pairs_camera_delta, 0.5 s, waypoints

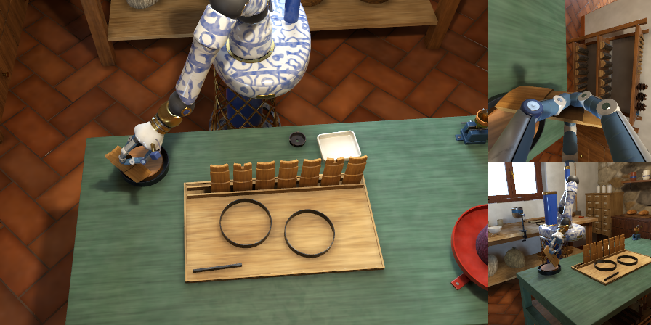R -348 -8 1520, -70 63 35, -71 -67 -22, 4, tips 0 -5 146, 6 4 146, -16 10 146. Base. Camera 1442, 0 -54 -84

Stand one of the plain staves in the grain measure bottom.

position x=+26 y=-4 z=+3 rotation rx=+3.0 ry=-11.4 rz=+13.1 grip=+6 thumb thumb_x=+0 thumb_y=+17 thumb_z=-11 index index_x=-22 index_y=-13 index_z=-17 middle middle_x=+23 middle_y=-14 middle_z=-15 | base forward=+0 left=+0 turn_left=+0.0
